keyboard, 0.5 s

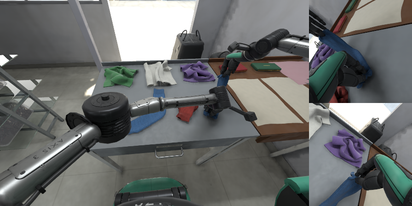R 365 340 475, 0 100 -3, 1 3 100, 0, tips 15 40 125, 23 51 126, 5 50 125, -12 47 122, -28 49 109. L 293 450 305, 1 100 2, -66 2 -75, 0, tips 15 -38 126, 24 -51 126, 4 -50 126, -13 -47 122, -28 -49 109. Base. Head -5 42. Camera 1266, 1 77 63, 100 -1 0

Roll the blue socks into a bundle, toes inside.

L> a3 r24 s4 e2 l1
